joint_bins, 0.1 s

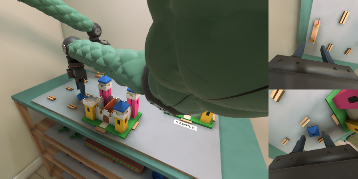R joints 49 -10 -78 64 -135 87 99, 671 357 79, -1 0 -100, -47 -88 0, 56. L joints 76 40 -109 57 96 -61 -71, 934 475 107, -1 0 -100, -100 -3 1, 53. Torso joints 911. Base. Camera 259 -134 441, 78 37 -51, 46 -89 5

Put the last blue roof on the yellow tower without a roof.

128 129 128 129 128 128 128 130 128 128 128 129 128 128 129 123 128 128 128 128
